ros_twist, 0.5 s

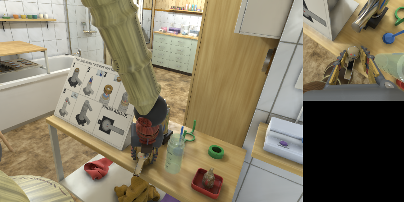R 440 171 30, 21 38 -90, 87 -49 0, 45. Camera 141 -274 503, 52 74 -43, 84 -54 8

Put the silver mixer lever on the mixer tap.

twist: {linear: {x: 0.002, y: 0.001, z: 0.174}, angular: {x: 0.00, y: 0.00, z: -0.16}}
gripper: {position: 0.034}
